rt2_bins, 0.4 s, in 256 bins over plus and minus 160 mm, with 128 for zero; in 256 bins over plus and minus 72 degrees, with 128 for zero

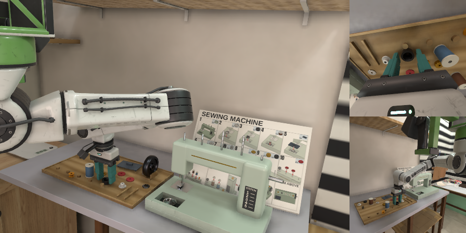R 726 176 31, 9 1 -100, -19 98 0, 44. Base. Camera 126 -556 540, 78 57 -27, 60 -79 6

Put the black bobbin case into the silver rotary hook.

0 128 128 128 128 128 128 189 128 128 128
